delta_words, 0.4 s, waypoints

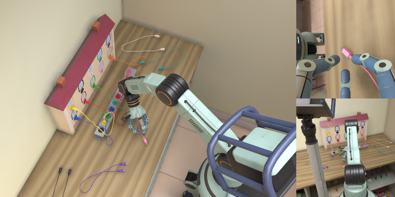R 39 1568 698, 30 73 -61, -31 68 66, 25, tips 0 -20 147, 18 10 147, -18 10 147. Base. Camera 2420, 4 87 49, 100 -4 0

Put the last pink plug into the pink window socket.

R right 12 down 31 near 28 tipaway 0 close 1t500501500i500500500m500500500
